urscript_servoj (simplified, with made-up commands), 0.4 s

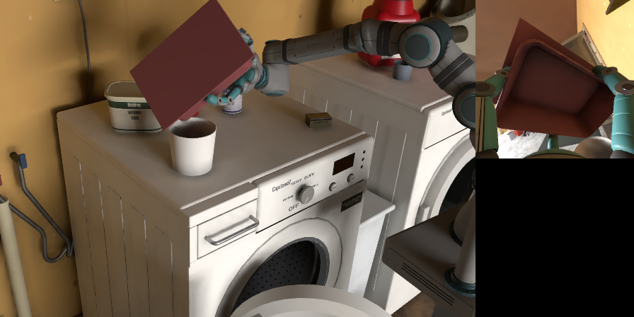R joints -20 30 13 70 115 93 35, 534 495 1277, -21 89 41, 43 46 -78, 163, tips 0 -92 180, 80 42 179, -81 42 179. Camera -539 1138 1711, 72 -50 -49, -55 -83 4
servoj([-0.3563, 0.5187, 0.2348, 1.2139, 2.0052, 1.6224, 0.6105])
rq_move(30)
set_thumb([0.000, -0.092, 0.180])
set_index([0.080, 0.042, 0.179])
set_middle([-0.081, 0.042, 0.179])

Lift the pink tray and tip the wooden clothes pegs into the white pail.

servoj([-0.3505, 0.5362, 0.2465, 1.2149, 2.0504, 1.6579, 0.6046])
rq_move(50)
set_thumb([-0.002, -0.064, 0.183])
set_index([0.043, 0.023, 0.180])
set_middle([-0.034, 0.015, 0.177])
